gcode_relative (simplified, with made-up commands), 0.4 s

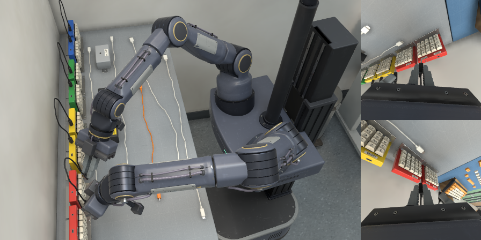R 666 112 172, 48 38 -79, -65 75 -4, 10. L 679 216 172, 47 -30 -83, 66 74 11, 10. Base. Camera 581 710 1123, -20 -58 -79, -95 32 0

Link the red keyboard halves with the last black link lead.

T1 G91 G1 X45.0 Y4.0 Z-6.6 A5.1 B-3.3 C-5.7 S0.0
T2 G91 G1 X43.3 Y-9.8 Z-5.7 A-10.6 B-4.1 C6.4 S0.0
